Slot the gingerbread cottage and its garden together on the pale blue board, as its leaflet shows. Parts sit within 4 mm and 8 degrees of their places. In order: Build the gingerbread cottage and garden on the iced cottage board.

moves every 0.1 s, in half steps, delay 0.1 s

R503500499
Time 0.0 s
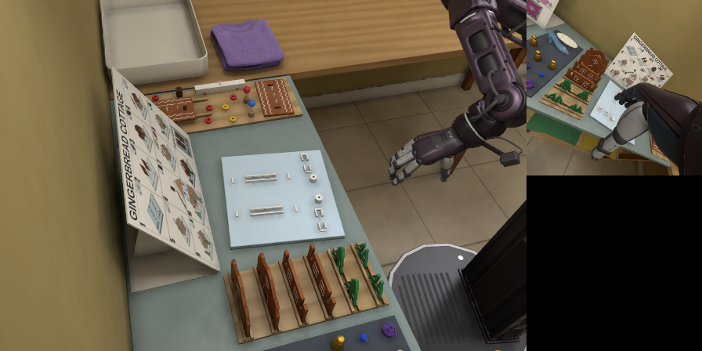C551 R584663381500600500400500492081t513490603i518589604m503589605r489590602l476588586e603603450

hold
Ri501500500r500491501l500498501
Rm501500500r500464495l502480506
Ri502500500m502500500r502447472l505455497
Rr502458456l506449473
Rr502482464l503470461
Rl501491470
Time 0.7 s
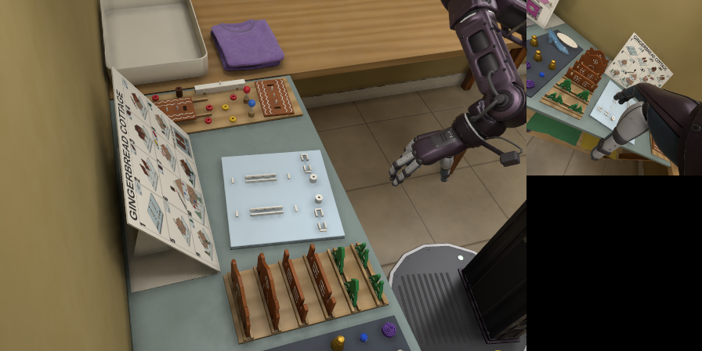C551 R584663381500600500400500492081t513490603i520589604m505589605r491536575l481541581e603603450

Rl500500489
Rr500501496l501500496
B504499503
Rr500500498 B515496511
B530493521
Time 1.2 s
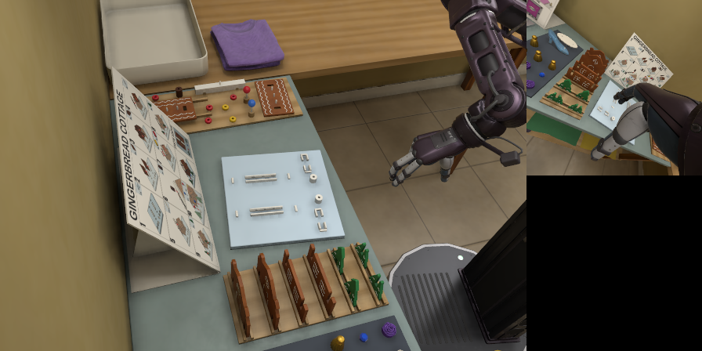C551 R584662381500600500400500491081t513489603i520589604m505589605r492534556l482532551e600603449

B543491529
B551489536
B554488538
B552489537
B545491531
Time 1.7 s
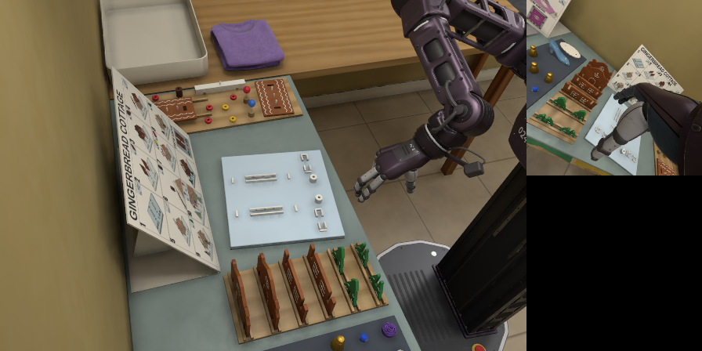C551 R563663371500600500402500480081t513489603i520589604m505589605r492533556l482532551e575603441

B535493524
B520495515
R509496499
hold
hold
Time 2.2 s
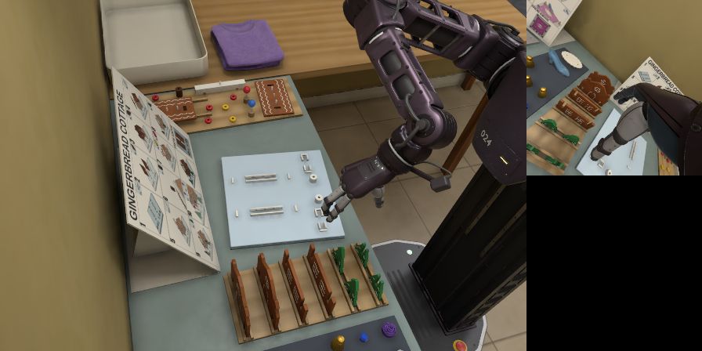C551 R550663363500600500404500473081t513489603i520589604m505589605r492533556l482532551e557603434

hold
hold
hold
hold
hold
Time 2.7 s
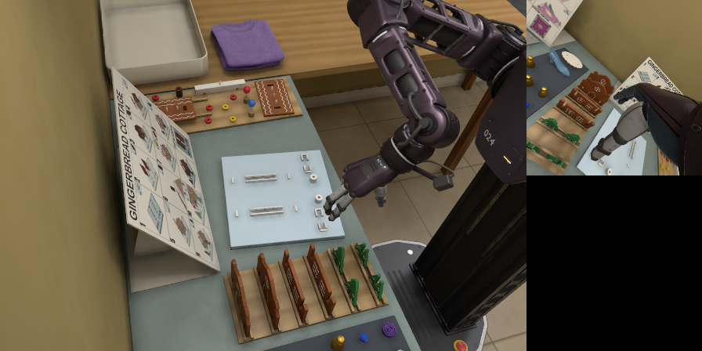C551 R550663363500600500404500473081t513489603i520589604m505589605r492533556l482532551e557603434

R503502499
R503514499e500514500
R503532499e500532500
R503544499e500544500
R501548498e498548499
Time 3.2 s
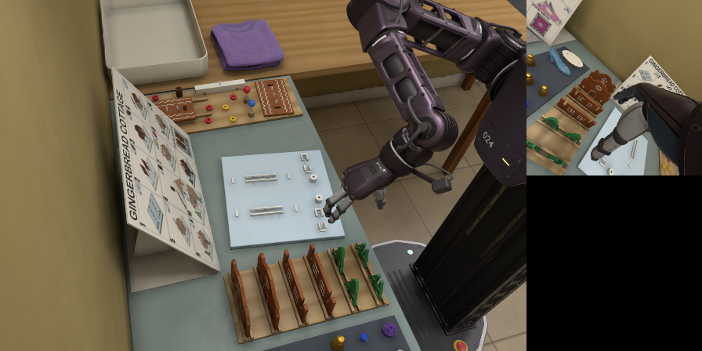C551 R551667363500600500404500473081t513489603i520589604m505589605r492533556l482532551e557609434

R503546499e498544499
R503534499e502536501
R503516499e504520501
hold
hold
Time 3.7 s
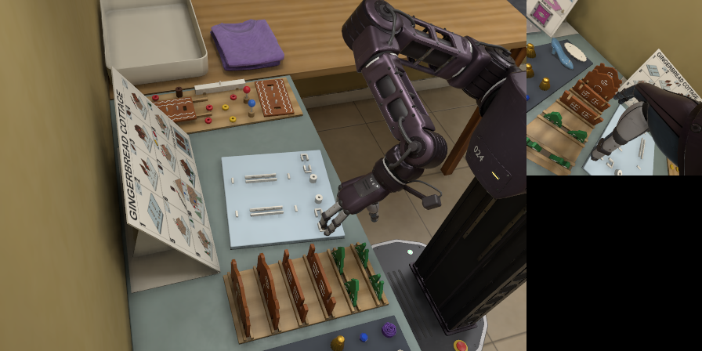C551 R551676363500600500404500473081t513489603i520589604m505589605r492533556l482532551e557616434

hold
hold
R491510484t500504501i500495501m500495500e504496484
R478522468499502504500t500512501i500485501m500488500e509492465
R466544453500506506500t500512501m500488500e510496444
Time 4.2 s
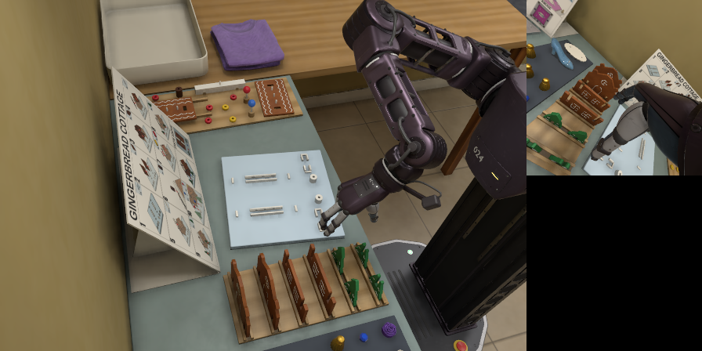C551 R550676362500600500404500473081t513490604i520587605m505588605r492533556l482532551e557616433

R459564449499506508500t500512500i500489500m500488500e505518436
R465574455497506508500t500511500i500489500m500488500e497540444
R477572470497506508500t500512500i500489500m500488500
R488560485498504506500t500512500i500489500m500488500
R498542495499502504500t500510500i500494500m500495500
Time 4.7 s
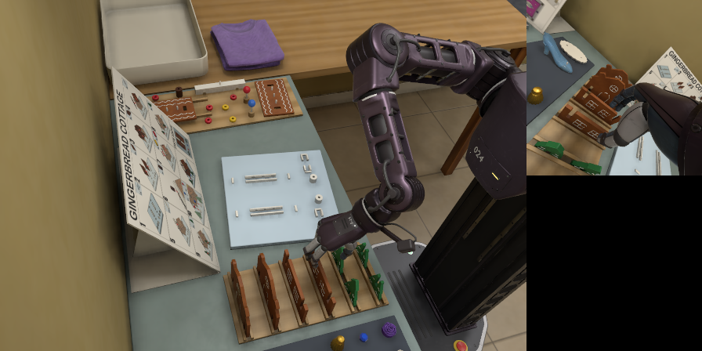C551 R541692351495600499403495478045t513510605i520566606m505568605r492533556l482532551e558622419

R503522499t500503500i500496500m500495500
R503508499499500502500t500503500m500497500
R503500499t500503499i500497499m500497499l500500499
Rt501512497i499493498m500494498r500500498l500500498
Rt500501500i500501500m500499500r500501500l500501500
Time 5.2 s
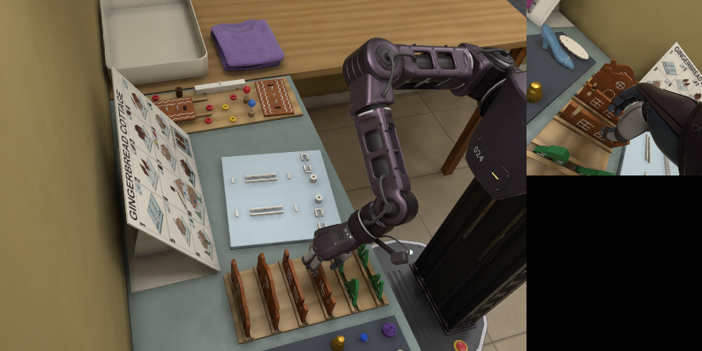C551 R540698350493600498403493479027t513519604i520558605m505559605r492533556l482532550e557626417

Ri500503501m500501501
Rr500500501l500500501
R503498499
R504498500
hold
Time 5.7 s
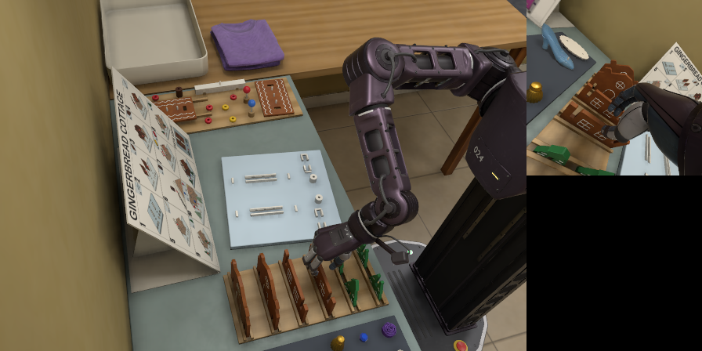C551 R540698350493600498403493479026t513520604i520559606m505558605r492534556l482533550e557626417

R503498499
hold
hold
R500516500
R500532500
R500540500
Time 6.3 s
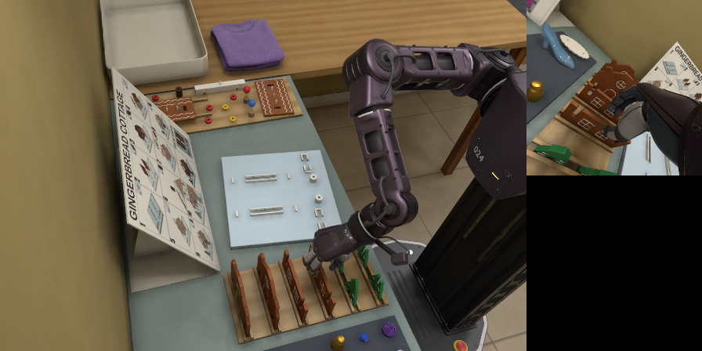C551 R540700350493600498403492479026t513520604i520559606m505558605r492534556l482533550e557626417

R500536500
R502528501e500512496
R503516499
R503506499
hold
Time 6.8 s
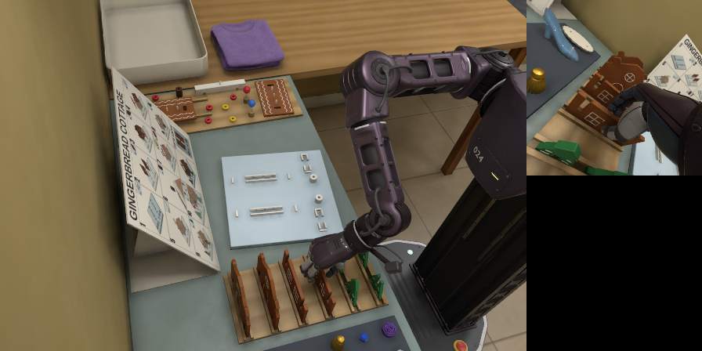C551 R540707350493600498403493479026t513520604i520559606m505558605r492534556l482533550e556631415

hold
Rt500505500i500494500m500495500
hold
Rt500505500i500494500m500495500
Rt500504500i500494500m500495500
Rt500504500i500494500m500495500
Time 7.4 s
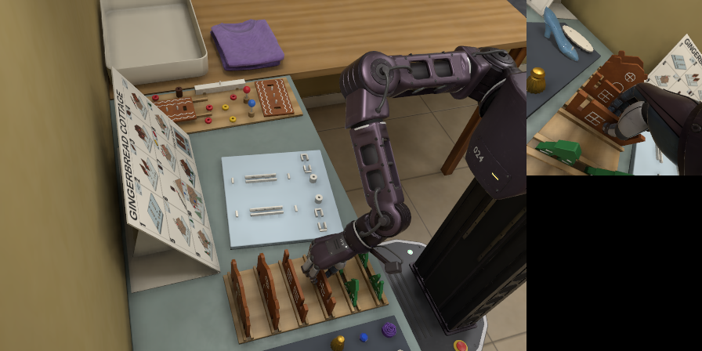C551 R540707350493600498403493479013t513526604i520551606m505552605r492534556l482533550e556632415

Rt500504500i500494500m500495500
Rt500504500i500494500m500495500
Rt500505500i500494500m500495500
Rt499500500i500498499m500494500
Rt501515494i498491496m500494496r500500499l500500499
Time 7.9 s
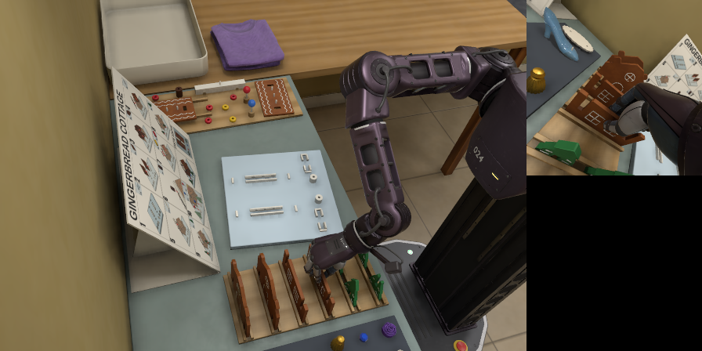C551 R540707350493600498403493479004t513529605i520545606m505546606r492534556l482533550e556632415

Rt504530485i496486493m499489492r500500497l501500498
Rt506540475i495483490m498485489
Rt506539476i495484491m498486491r500500497l501500498
Rt506538477l501500498
R501490503500498500500t506536478i494482489r500500498
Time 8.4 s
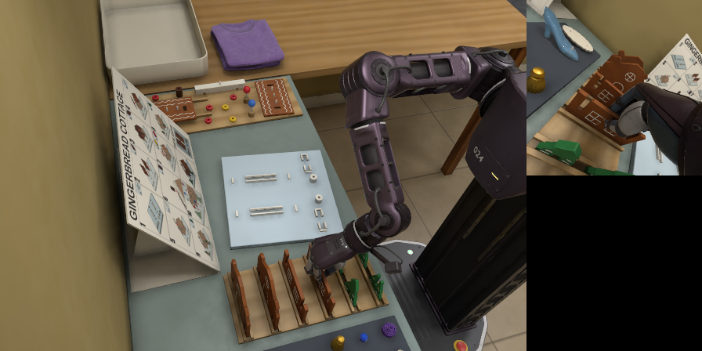C551 R540707350493600498403493479000t512531604i520544606m506545605r492534553l483533548e556632415

R499474508500496500500i495481489m498484490r500500498l500500498
R490468526501488498500
R479476552501474498500r500500498l500500498e480490582
R472486571501466498500e477504609
R470492574500462500500e485498614
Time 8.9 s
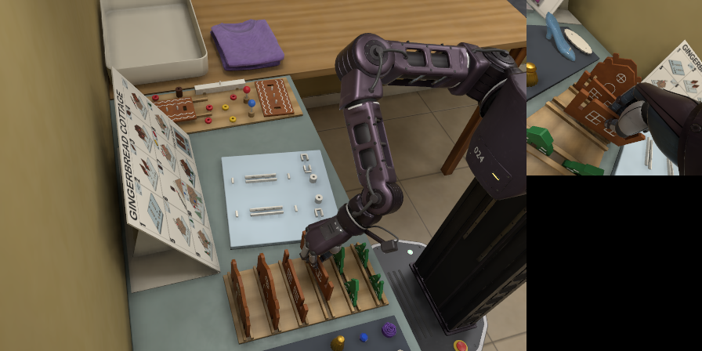C551 R536702360494600498407494463000t512531604i520544605m505545605r492533550l482533545e553629431

R472494569500460500500i494481490r500501498l500501499
R475494563500460500500
R475496561501460498500
R476496559501460498500
R474494559501462498500e515494569
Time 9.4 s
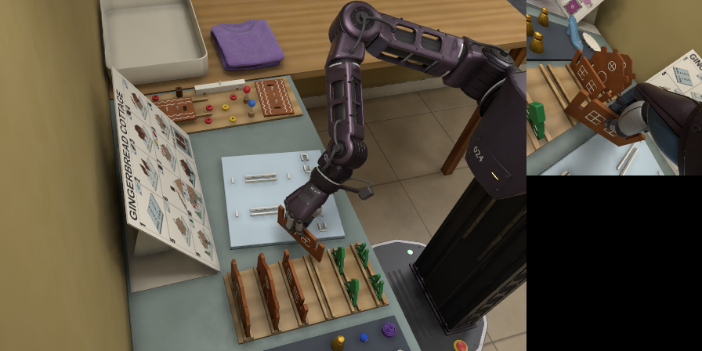C551 R529701376496600496424494435000t512531604i520544605m505545605r492534548l482534544e553628451

R477496557501462498500e515504568
R477496556500462500500e516510561
R477498557500460500500r499501499l500501499e515516557
R475496557499460502500e515528557
R475496557499460502500e514546554
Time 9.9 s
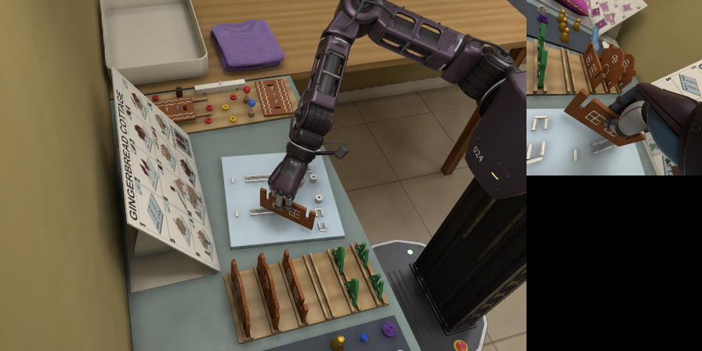C551 R522700391498600495451495413000t512531604i520544605m505545605r492535547l482534543e557629468

R476498559500460500500e515552551
R477498562500458500500
R475498561499458502500
R474500565499460502500
R474498565499462502500
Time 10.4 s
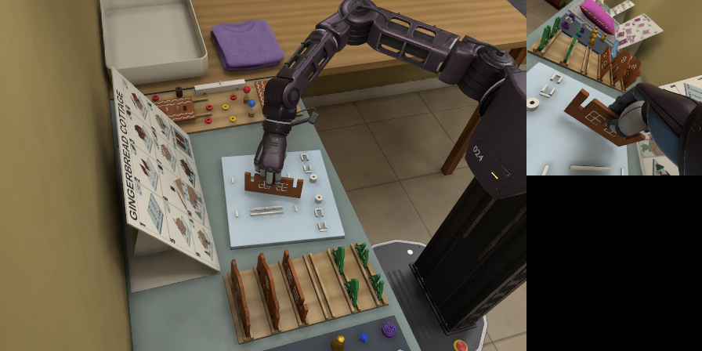C551 R515700407499600494484494401000t512531604i520544605m505545605r491535547l482535543e561641479

R475498561498466499500
R482502549500474500500
R487508534499484502500
R493508519500492500500
R499504508502496501500t507535479i494480489r500501500
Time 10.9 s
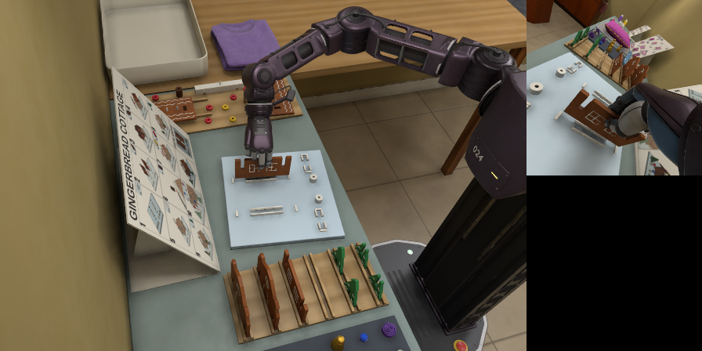C551 R510701420501600492507492401000t512531604i520544605m505545605r491535547l482535543e561648480

hold
R503498497
hold
hold
hold
R502500501497498503500
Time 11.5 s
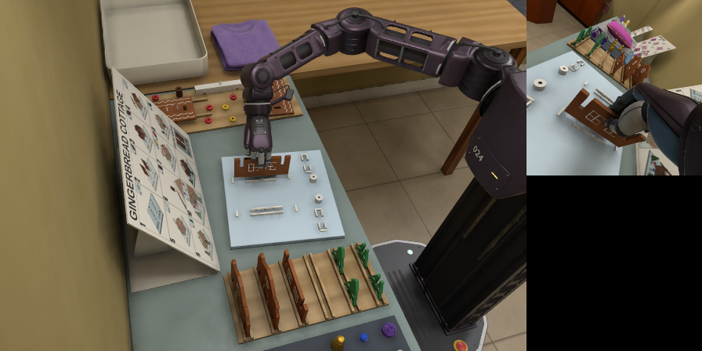C551 R509701421501600493508493401000t513531604i520544605m505545605r491536547l482535543e561648479

R502502501495498507500
R501504503495498509500
R501504503495498507500
R504508501
R505512498e500502500
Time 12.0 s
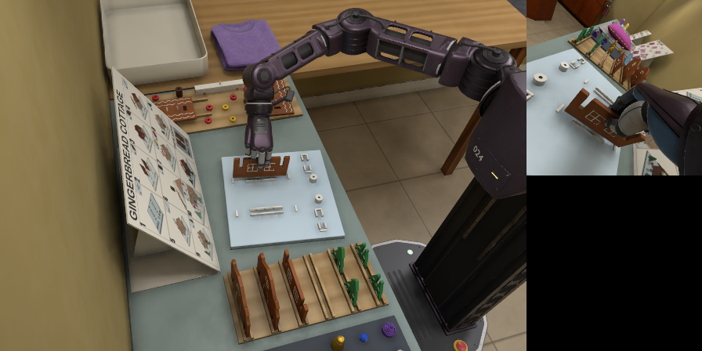C551 R509702421496599489511489401000t513531604i520544605m505545605r491536547l482535543e562649481

R505508498t507535478m499485491e498500499
R505502498e503496503
R506500500
R508500501
R504502500501500498500
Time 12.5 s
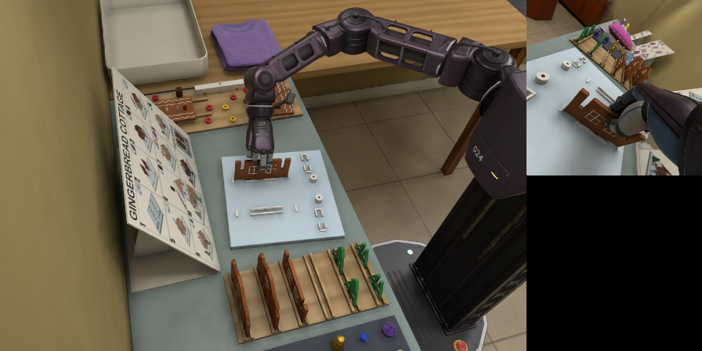C551 R510704421496599489511489401000t513532604i520544606m506545605r491536547l482535543e562649481

R501502498501500496500
R499504497500500494500
R499504497500500494500
R499502497501500496500
R501502498
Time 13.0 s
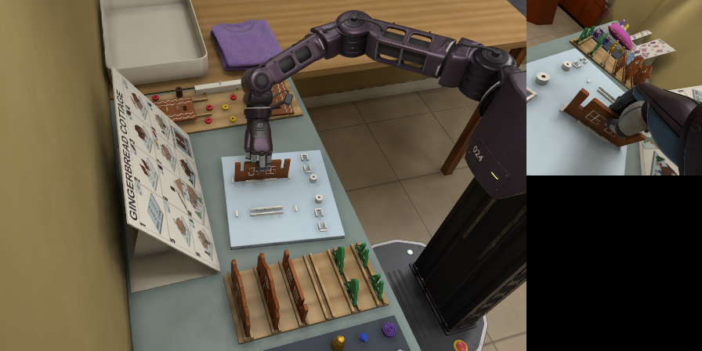C551 R510706421500599489510489401000t513532604i520544606m506545605r491536547l482535543e561650480

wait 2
R501500498t503519492i497489495m499492496
Rt501500500i500499500m500499500
Rt500498500i500502500m500502500
Rt500497500i500504500m500504500
Rt500491500i501513500m500511500r500500501l500500501
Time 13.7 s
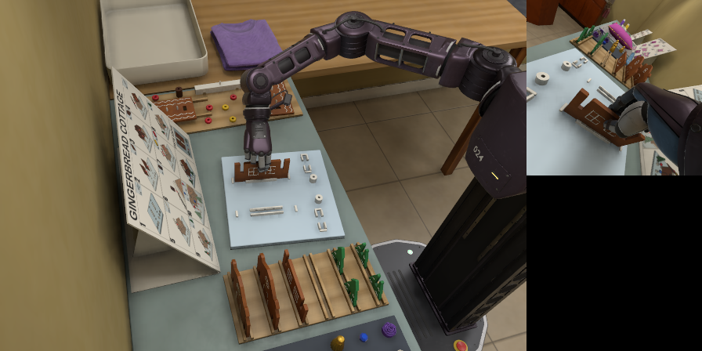C551 R509706421500599490510490401004t513529604i520545606m506546605r491536547l482535543e561650479

Rt500488500i500515499m500513500r500497503l501498502
Rt500493500i499509499m499508500r500498505l500498504
Rt500498500r500499503l500499503
Rr500500502
Rr500500502l501500501
